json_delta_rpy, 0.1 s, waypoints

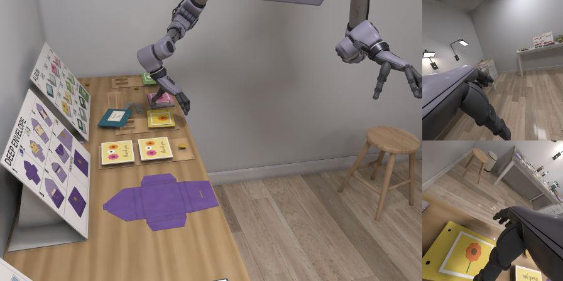R 265 -384 72, 14 -13 -98, -34 92 -17, 96, tips 15 -21 118, 27 115 119, 5 115 120, -17 116 117, -42 110 98. L 329 401 300, 45 18 -87, -30 -89 -34, 96, tips 15 12 123, 26 -105 124, 5 -106 125, -16 -106 122, -40 -102 103. Base. Camera 1531 262 752, -81 -30 -50, -36 93 3

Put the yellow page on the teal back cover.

{"right": {"position": {"x": -2.7, "y": -13.5, "z": -5.2}, "rotation": {"roll": 1.7, "pitch": 4.2, "yaw": 3.1}, "thumb": {"thumb_x": -0.4, "thumb_y": -0.6, "thumb_z": -0.1}, "index": {"index_x": 0.0, "index_y": 0.5, "index_z": -0.2}, "middle": {"middle_x": 0.0, "middle_y": -1.6, "middle_z": 0.0}, "ring": {"ring_x": -0.3, "ring_y": -0.1, "ring_z": 0.1}, "little": {"little_x": 0.3, "little_y": 0.3, "little_z": 0.2}}, "left": {"position": {"x": 0.0, "y": 0.0, "z": 0.1}, "rotation": {"roll": 0.3, "pitch": 0.5, "yaw": 0.2}}, "base": {"forward": -0.5, "left": 0.6, "turn_left": 0.1}}
